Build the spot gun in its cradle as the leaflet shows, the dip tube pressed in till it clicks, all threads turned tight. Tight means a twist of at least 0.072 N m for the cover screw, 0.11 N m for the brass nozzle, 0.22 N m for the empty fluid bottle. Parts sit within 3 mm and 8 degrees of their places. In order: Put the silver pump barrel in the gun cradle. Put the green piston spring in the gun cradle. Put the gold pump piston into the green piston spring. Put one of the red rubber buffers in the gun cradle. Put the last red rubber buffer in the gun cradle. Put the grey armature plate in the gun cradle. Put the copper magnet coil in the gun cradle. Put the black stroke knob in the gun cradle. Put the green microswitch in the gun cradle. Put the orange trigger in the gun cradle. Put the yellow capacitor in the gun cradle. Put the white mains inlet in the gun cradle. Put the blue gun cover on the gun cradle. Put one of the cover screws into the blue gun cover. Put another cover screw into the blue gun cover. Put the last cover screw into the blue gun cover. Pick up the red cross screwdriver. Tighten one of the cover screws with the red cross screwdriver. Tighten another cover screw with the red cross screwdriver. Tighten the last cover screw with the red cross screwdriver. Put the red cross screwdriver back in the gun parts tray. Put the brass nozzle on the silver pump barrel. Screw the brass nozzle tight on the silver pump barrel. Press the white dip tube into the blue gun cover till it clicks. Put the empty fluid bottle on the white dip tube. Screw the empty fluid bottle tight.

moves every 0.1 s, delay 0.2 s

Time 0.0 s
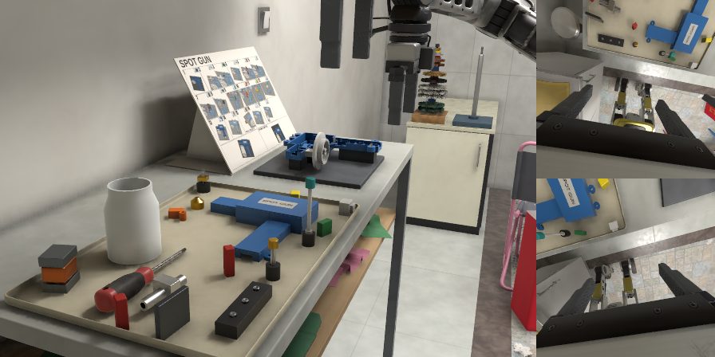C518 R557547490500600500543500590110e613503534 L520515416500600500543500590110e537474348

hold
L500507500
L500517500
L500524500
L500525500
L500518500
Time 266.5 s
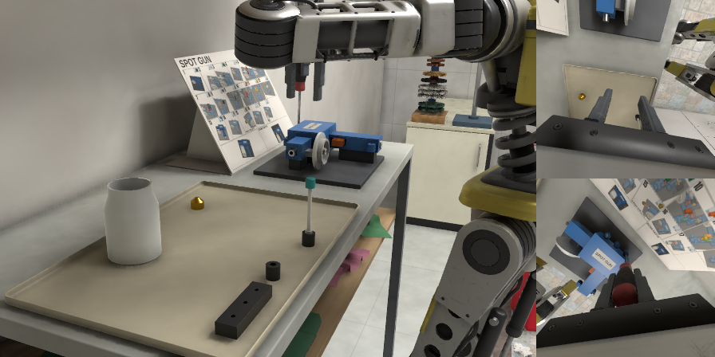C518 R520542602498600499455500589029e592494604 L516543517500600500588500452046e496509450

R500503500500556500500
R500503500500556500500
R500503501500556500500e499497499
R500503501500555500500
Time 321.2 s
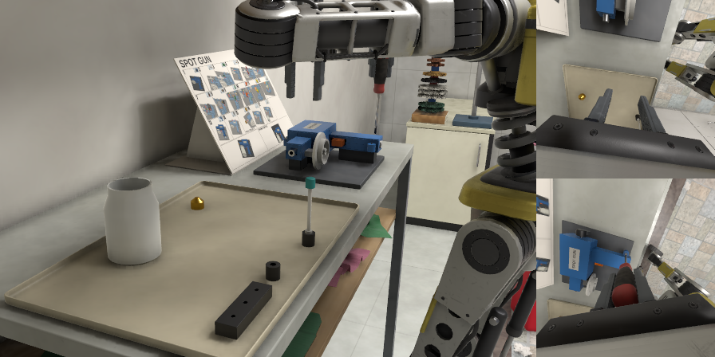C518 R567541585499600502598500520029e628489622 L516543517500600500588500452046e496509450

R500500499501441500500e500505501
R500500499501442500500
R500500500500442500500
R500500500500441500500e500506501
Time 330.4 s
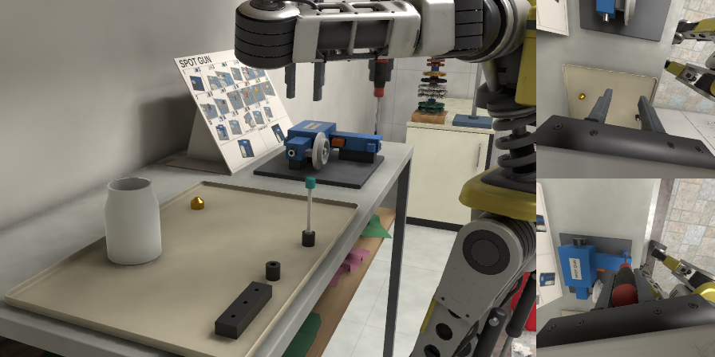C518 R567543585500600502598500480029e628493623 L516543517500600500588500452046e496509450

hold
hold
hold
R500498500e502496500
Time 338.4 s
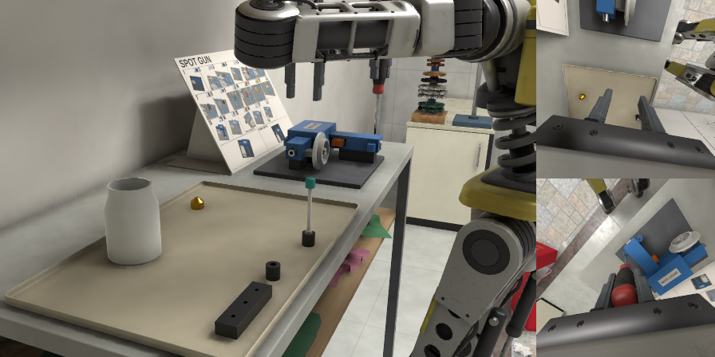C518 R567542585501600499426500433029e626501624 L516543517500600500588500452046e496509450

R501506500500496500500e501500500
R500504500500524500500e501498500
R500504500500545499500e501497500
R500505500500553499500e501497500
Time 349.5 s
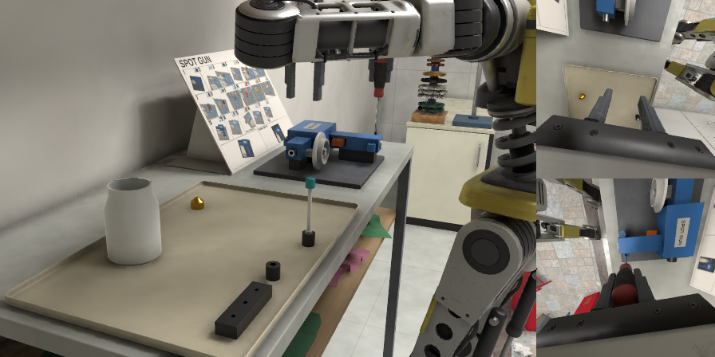C518 R567544585499600497403500526029e628499624 L516543517500600500588500452046e496509450

R500493500
hold
R500499500
hold
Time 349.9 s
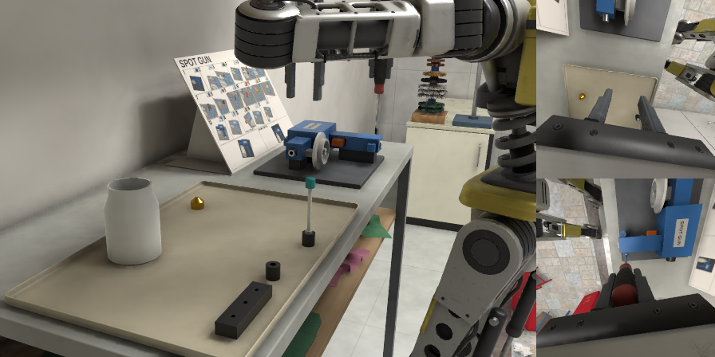C518 R567542585500600497403500525029e628497624 L516543517500600500588500452046e496509450

hold
R500491500 L499493509501504496500
R499482500500500501500 L498487519503508491500
R493482498499498502500 L497486532506513486500
R484485495499495504500 L496488542509518482500
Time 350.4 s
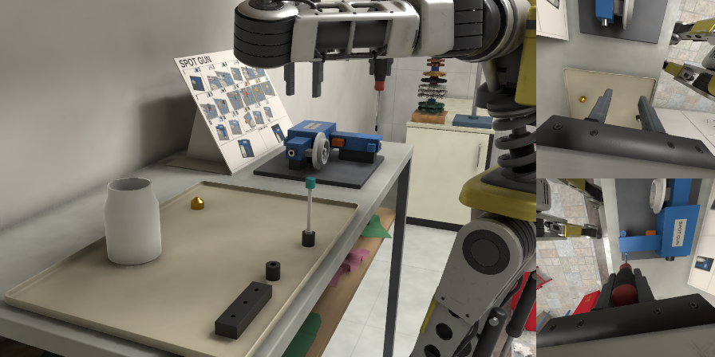C518 R567539585499600497403500525029e628496624 L516541520504600501586497449046e496509452

R468489490498489508500 L495491546512520480500
R452492484498483513500 L495494547514520480500
R443496481498480516500e470502489 L495495547516519481500
R439500480499479517500 L495497547517518482500
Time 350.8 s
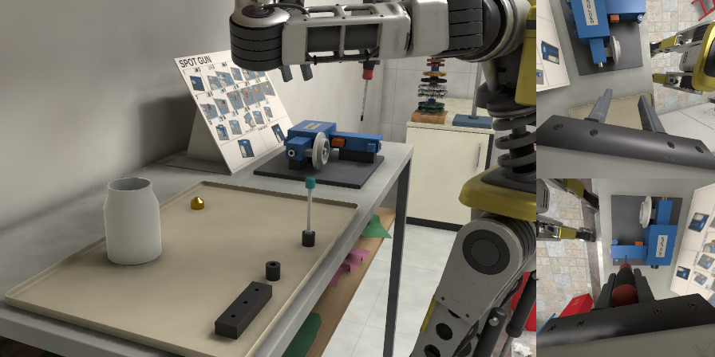C518 R557533582490599494401491513029e623494622 L514536538533594510566485427046e494511463

R440504481500480518500 L495499547518517482500
R444508482501482517500 L495501544519516483500
R460511487501487513500 L496504534515511488500
R477511492501492508500 L498506522510507492500
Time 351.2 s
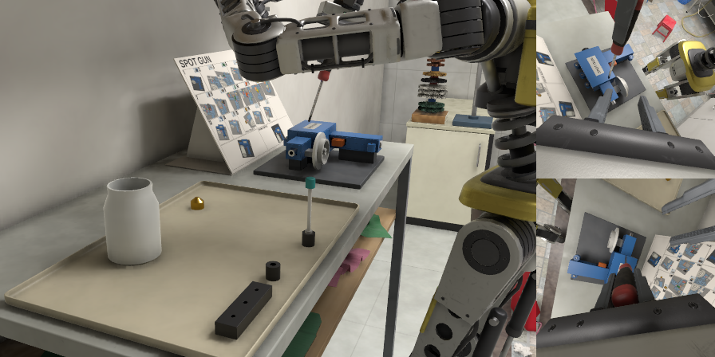C518 R531533573469594488407467483029e609497617 L512535559563576519539490408046e495517480

R489508496500496505500 L499505512506504496500
R494505498 L499503506503501498500
L499501503502500499500
R499501500
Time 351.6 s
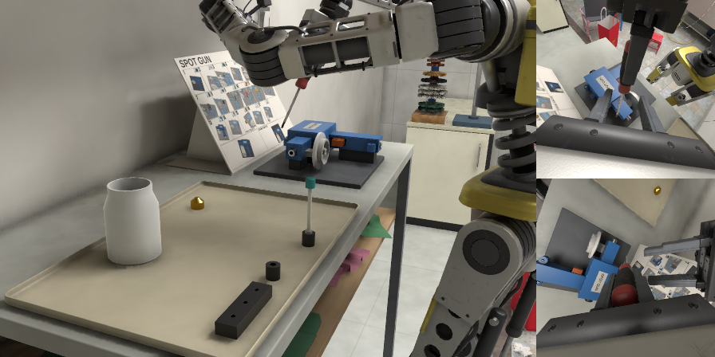C518 R521537570460591485413458473029e604502614 L511537567573565522529499404046e498521491

hold
hold
hold
L506507502499500500500
L513514504498500500500
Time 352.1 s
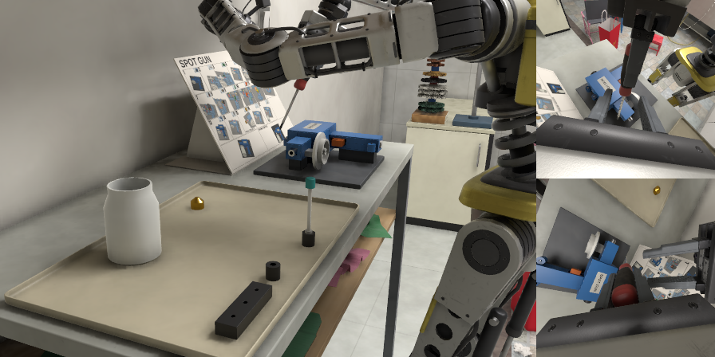C518 R520538570460591485413458473029e603502614 L511537568573564522529500404046e498521492

L517516505e501507498
L516514504
L511509503
L506506502
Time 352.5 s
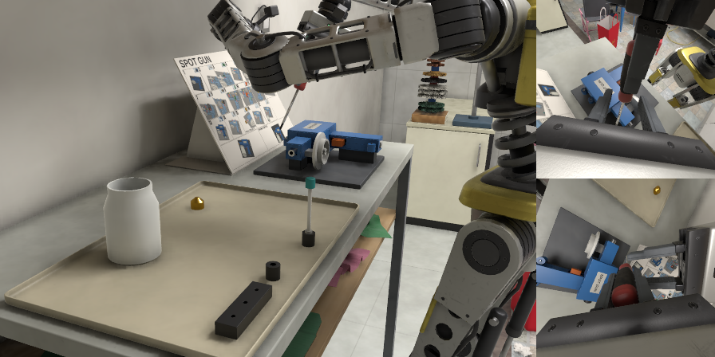C518 R520538570460591485413458473029e603503614 L517542570573565521529499404046e499523491

hold
hold
L500499500500500500475
hold
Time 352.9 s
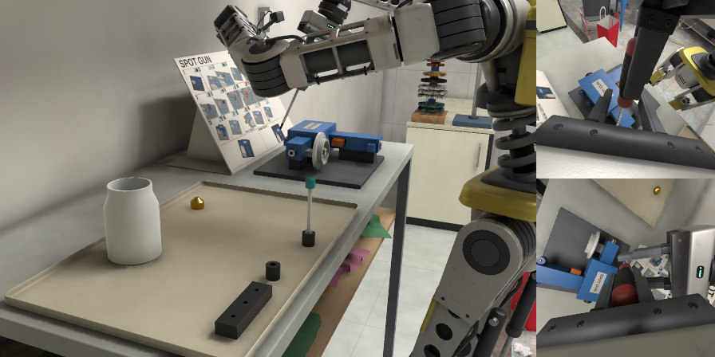C518 R520538570460591485413458473029e603502614 L519545570573565521529499404046e499525491

L500500500
hold
hold
L500500500500500500492
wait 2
R500500500500499501525
hold
R500500500500500500500
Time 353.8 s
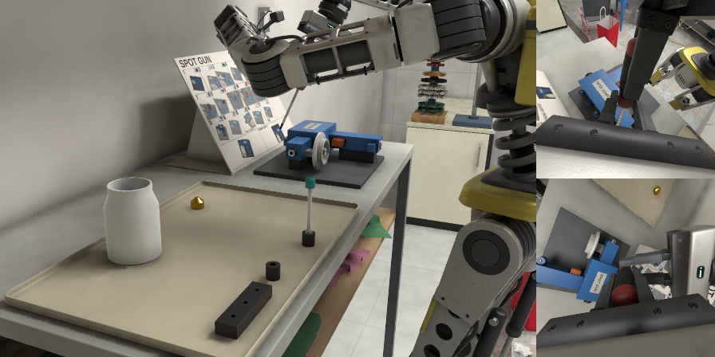C518 R520538570460591485413458473029e603502614 L519545570573565521529499404026e499525491

hold
hold
hold
R504491501
R509481503
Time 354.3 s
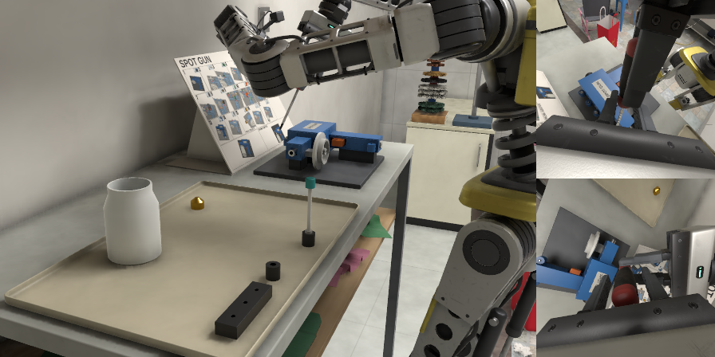C518 R520538570460590484414457473054e604503614 L519545570573565521529499404026e499525491

R512474505e509483504
R513472505e508482503
R513471505
R512471505
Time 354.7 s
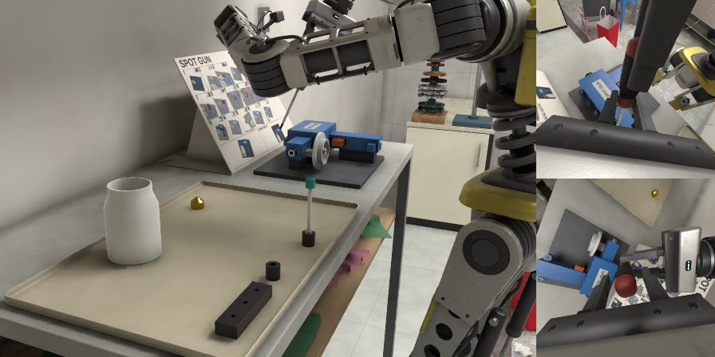C518 R523531572460590484414457473054e606499615 L519545570573565521529499404026e499525491

R511474505
R509478503 L499499498499499500500
R505488502 L495496489494494499500
L490493478488488499500
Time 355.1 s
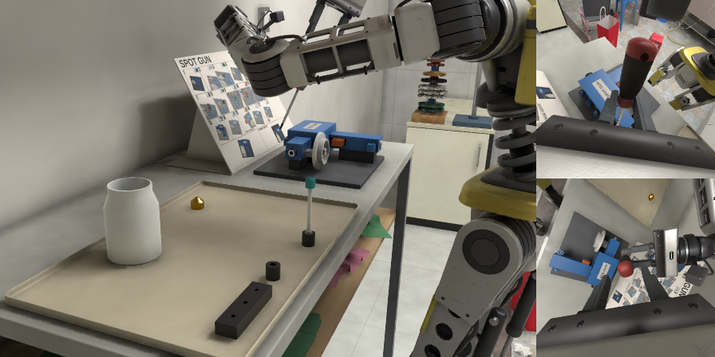C518 R529518574460590485414457473054e610493616 L519545570573565521529499404026e499525491

R500500500 L485493467482482499500
L483494460478478499500
L482496457477476498500
L481498457477475498500
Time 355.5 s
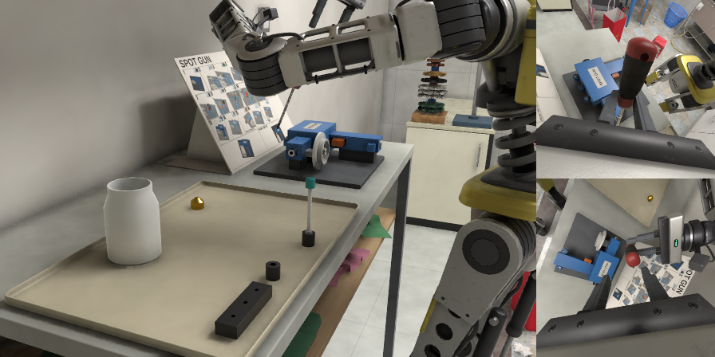C518 R530515574460590484414457473054e610491617 L515543561570568522545482412026e496523482

L481500458477475498500e499486462
L481500458478475498500
L481501458479474498500
L481501458480473498500
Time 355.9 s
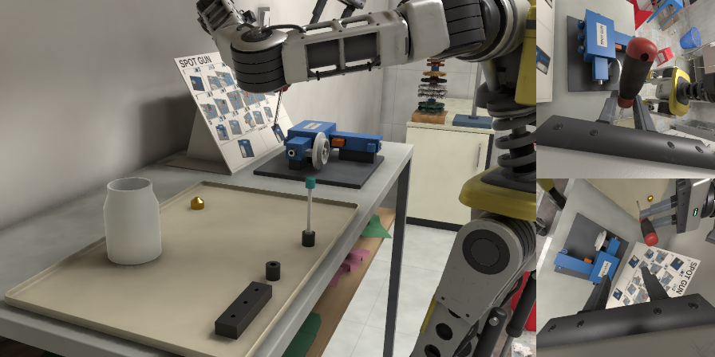C518 R530515574460590484414457473054e610492617 L506542543563575523572456446026e495519464

L482502458480473498500
L482502457481472498500
L481503457482472498500
L481504458482472498500
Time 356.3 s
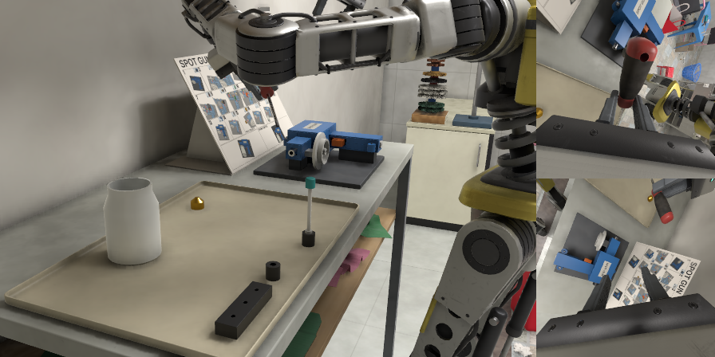C518 R530515574460590484414457473054e610492617 L498542524555580523583444495026e498514448

L481505458483471499500
L481505458483471499500
L481506458484470498500
L481507458485470498500
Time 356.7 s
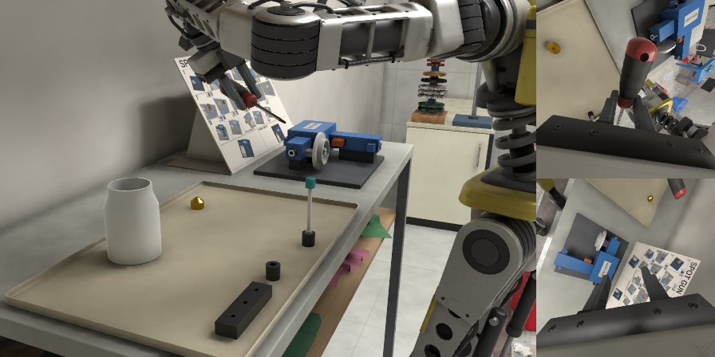C518 R530515574460590484414457473054e610492617 L489544505547585523572448545026e503510434

L481507458486470499500
L481508458487470499500
L481510458488469499500
L481511457488469499500
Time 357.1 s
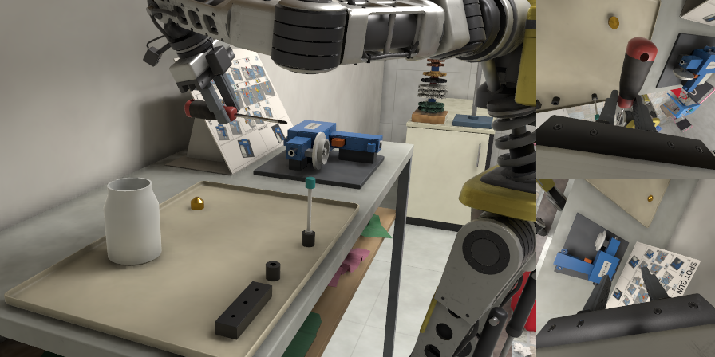C518 R530515574460590484414457473054e610492617 L480547486538590522541462583026e510507424

L481511458489469499500
L481513458489468499500
L481515458490468499500
L481517458491468499500
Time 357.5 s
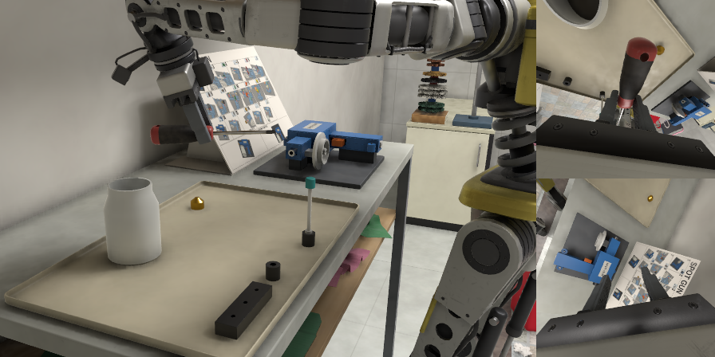C518 R530515574460590484414457473054e610492617 L472552468529593522496478597026e517504417

L481520458492468499500
L481524458493467499500e504501496
L481530459494468500500e501504498
L481536460495469500500
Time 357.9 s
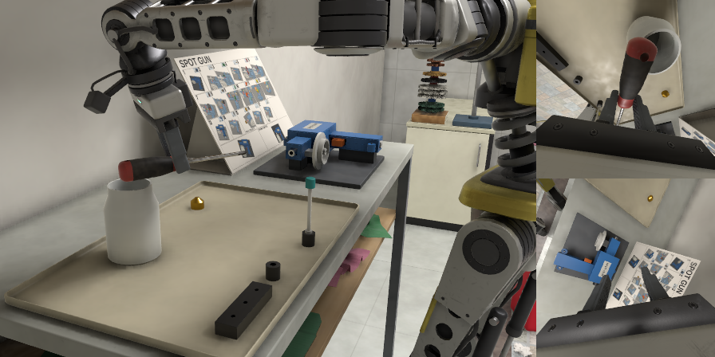C518 R530515574460590484414457473054e610492617 L463559449520596521448492585026e520502414

L484544465495472499500
R500501500 L487549472496478500500
L492541483498487501500
L497528493499495501500
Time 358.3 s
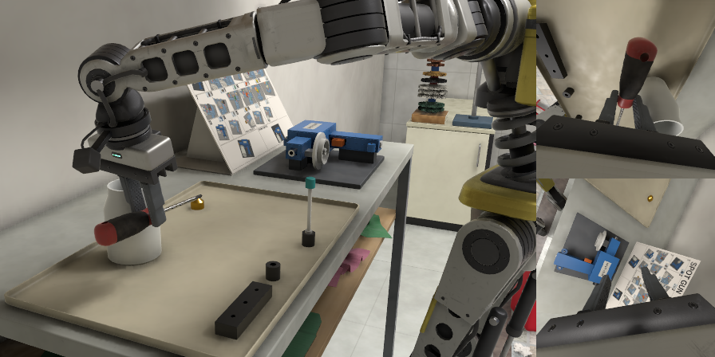C518 R530515574460590484414457473054e610491617 L455576432511597521415499552026e518504415

L499516498500499500500
L500508500
L500503500500500500500
L500501501
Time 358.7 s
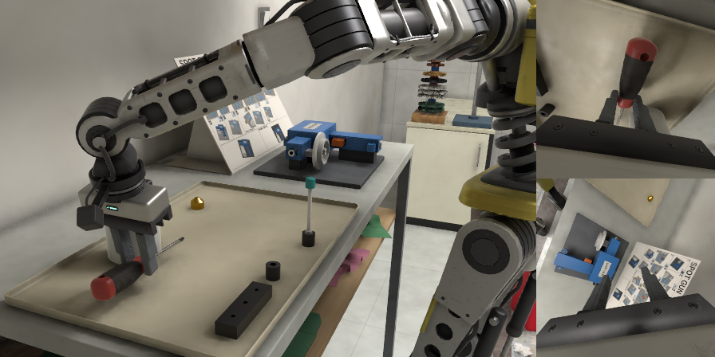C518 R530515574460590484414457473054e610492617 L452589427508598520409499541026e514508419

hold
hold
hold
L501503501499500500500
L501507501
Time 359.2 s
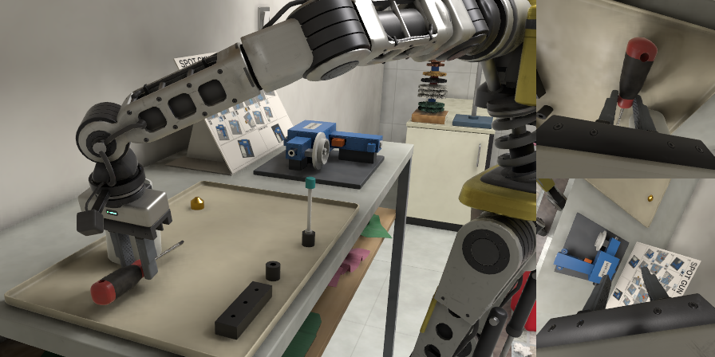C518 R530515574460590484414457473054e610492617 L452590427508598520409499541026e514508419

L501508501499500500500
L500506500
L500503500
L500502500500500500514
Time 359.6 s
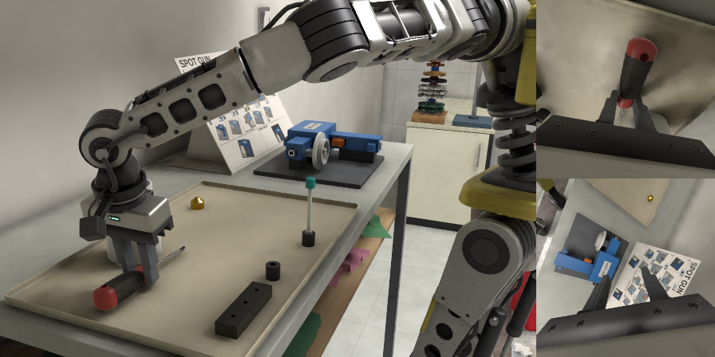C518 R530515574460590484414457473054e610492617 L453593427508598519409500541026e514509420

hold
hold
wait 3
L500489499
L500478500
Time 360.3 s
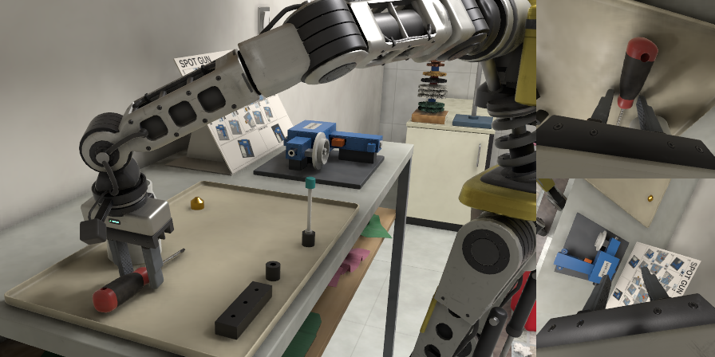C518 R530515574460590484414457473054e610492617 L453594427508598519409500541040e513509420

L501471500
L500468501
L498463503500499500500
L495458506502498500500
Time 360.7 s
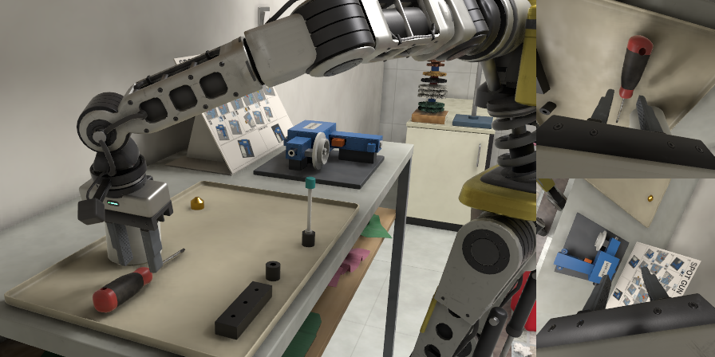C518 R530515574460590484414457473054e610492617 L453586427508598519409500541040e516507417

L487455515505496500500
L480457526508494500500
L476469541512492500500
L475482552515490500500
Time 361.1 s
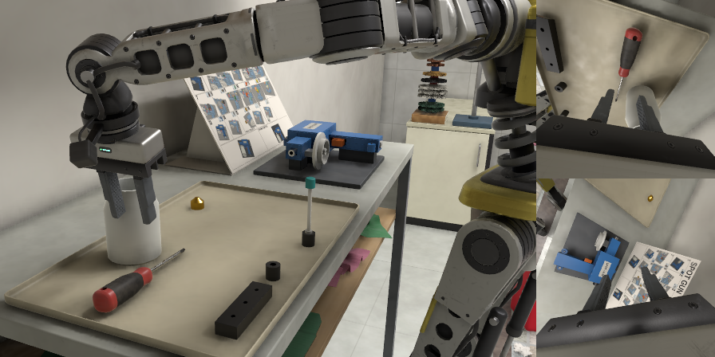C518 R530515574460590484414457473054e610492617 L450567430507597522407498538040e517504416

L480495558516489499500
L488505561516488499500
L498512561516489499500
L506517558516490498500
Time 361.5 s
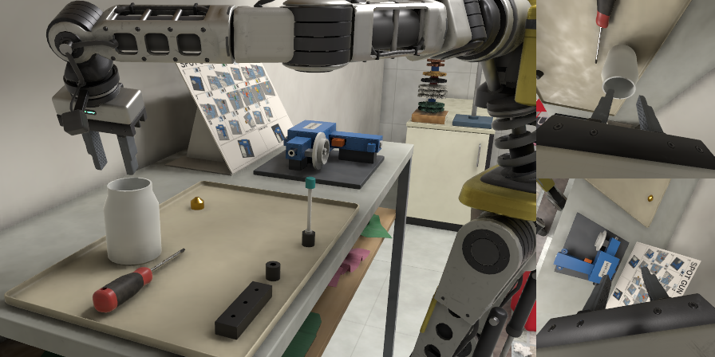C518 R530515574460590484414457473054e610492617 L440558451503590543403493523040e511508423

L514520555516491498500
L521522553515491498500
L527524548514492497500
L530526544513493497500
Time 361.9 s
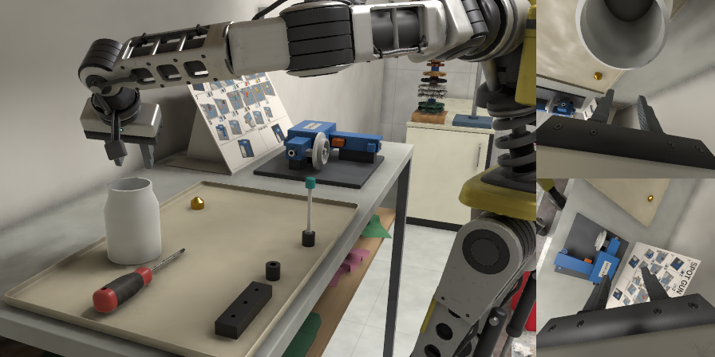C518 R530515574460590484414457473054e610491617 L442565478498578563400492506040e512509422

L532528539512494497500
L532527533511495498500
L522519520507497499500
L511511508503498499500
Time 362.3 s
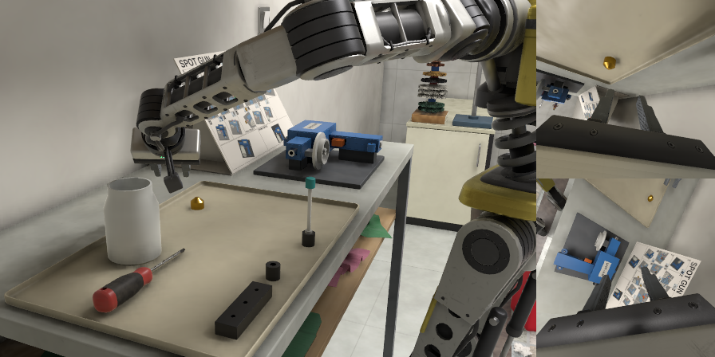C518 R530515574460590484414457473054e610492617 L455576498493564577400497494040e513509420

L505508504
L505507504501500499500
L504506503
Re500500501 L503504502501500500500e501505499
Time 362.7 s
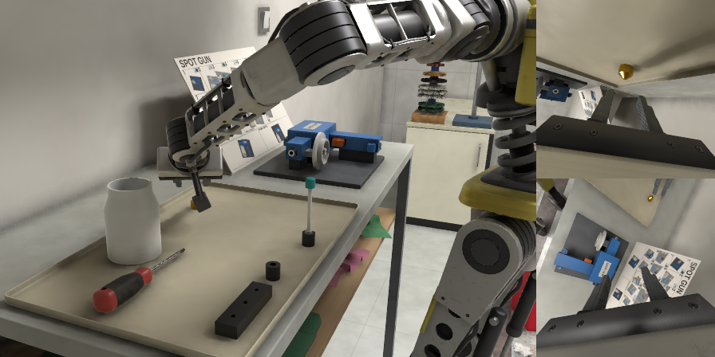C518 R530515574460590484414457473054e610492617 L462582503491559580401499490040e513510420

L502503502e502505499
Le501502500
hold
L500500500
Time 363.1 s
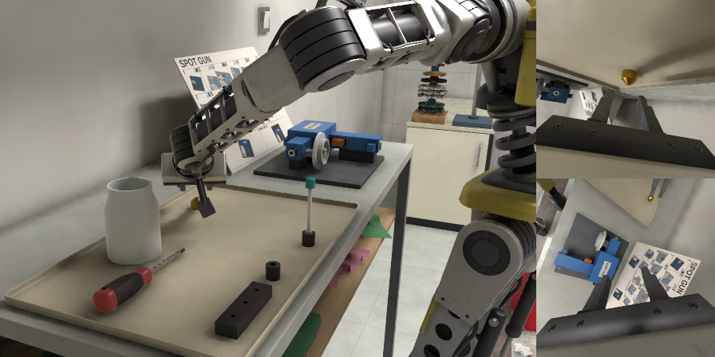C518 R530515574460590484414457473054e611492616 L463585504492558581401500490040e513512420

hold
hold
L500508499
L500516499
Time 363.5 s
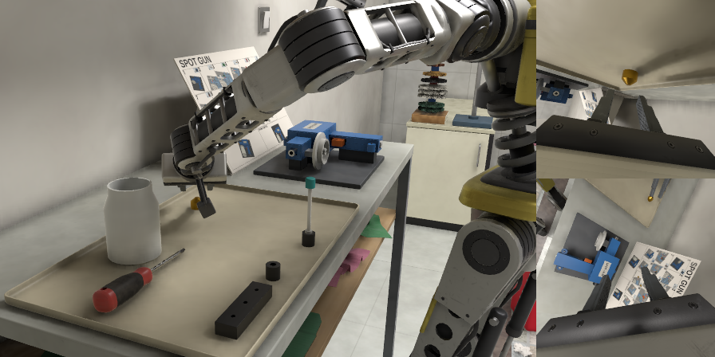C518 R530515574460590484414457473054e611491616 L463584505492558581401500490040e513512421

L501518499
L500515499
L500510500e501511501
L500504500e501507500
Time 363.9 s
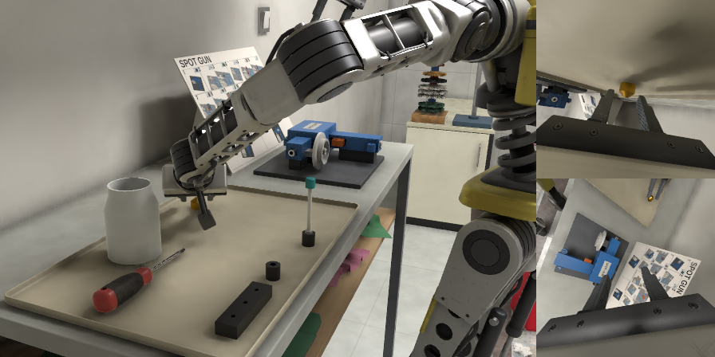C518 R530515574460590484414457473054e611491617 L464591504492558581401500490040e513516422

Le502503499
hold
hold
L500500500500500500480
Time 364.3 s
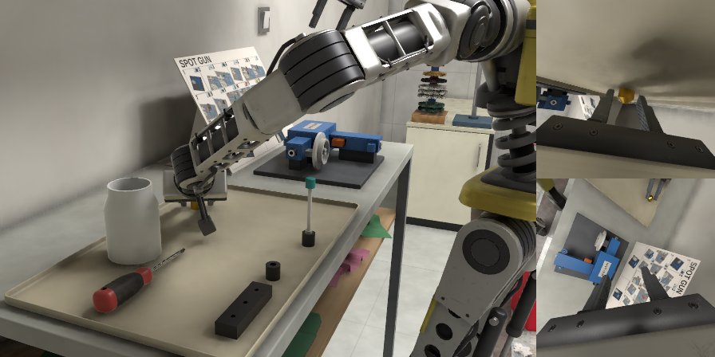C518 R530515574460590484414457473054e611491617 L464592504492558581401500490040e513519422

L500500500
hold
hold
hold
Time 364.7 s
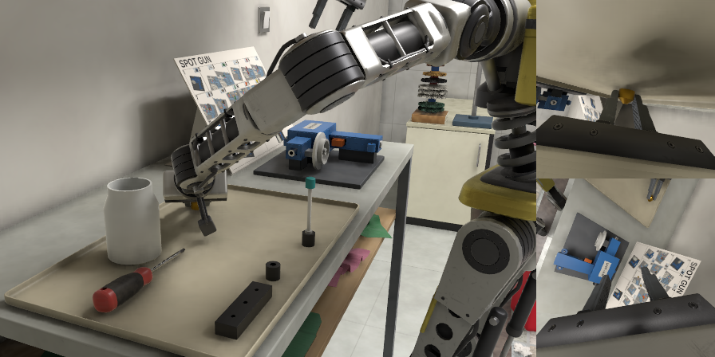C518 R530515574460590484414457473054e611491617 L464592504492558581401500490025e513519422

L500500500500500500494
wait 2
L500489501500501501500
L502479503500504502500
L509479509498513507500
L516485515498522512500
L519490518499527515500
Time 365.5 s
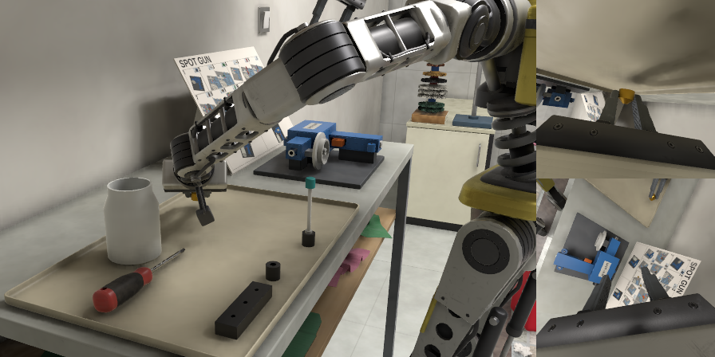C518 R530515574460590484414457473054e611491617 L464587505494558581400497495025e513516421

L519493519500529515500
L519494518501528514500
L519496518503528514500
L519497518505528514500
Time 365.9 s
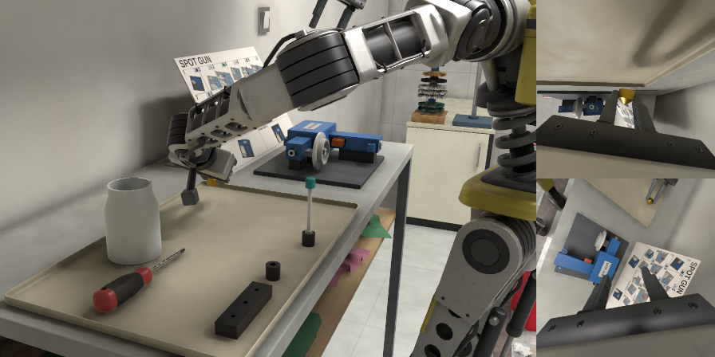C518 R530515574460590484414457473054e611491617 L473582513514560579410475535025e512519423

L518497518506528514500
L519497517507528513500
L519498517508528512500e492515520
L519498517510528512500
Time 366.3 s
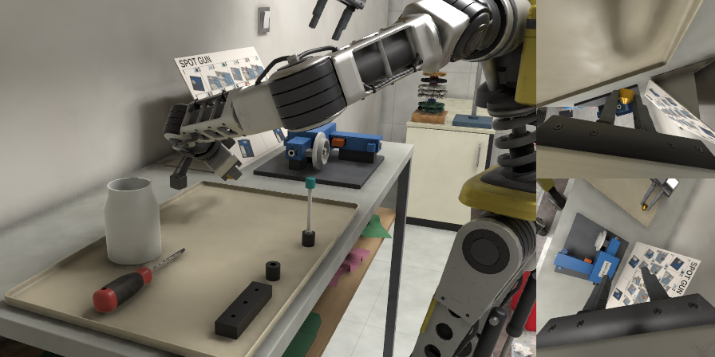C518 R530515574460590484414457473054e611491617 L480581520532559574435457563025e510526429

L518497518511527511500
L518498517513527510500
L519499517514527509500
L519499517515526509500
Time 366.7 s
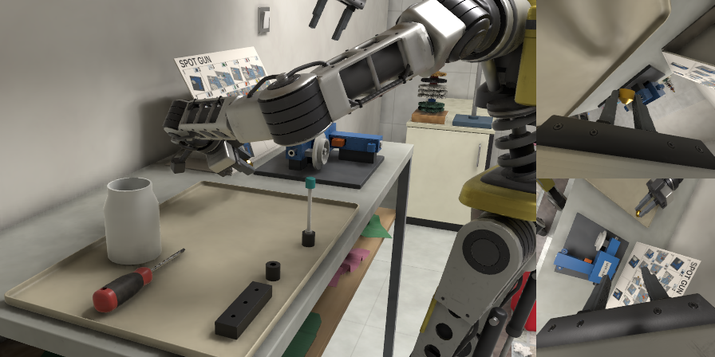C518 R530515574460590484414457473054e611491617 L490580528554556563480436574025e507534439

L518499517516526508500
L518499516517526507500
L518500516518525506500
L518500517520524505500
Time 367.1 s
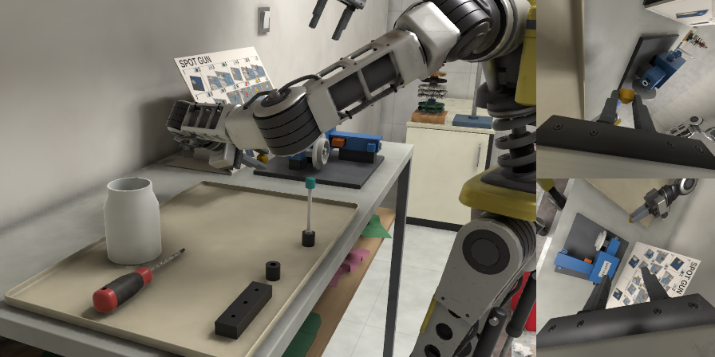C518 R530515574460590485414457473054e611491617 L498580536571550550517419557025e505540451

L518500517521524504500
L518501516522523503500
L517503515521522502500
L513504513518517501500
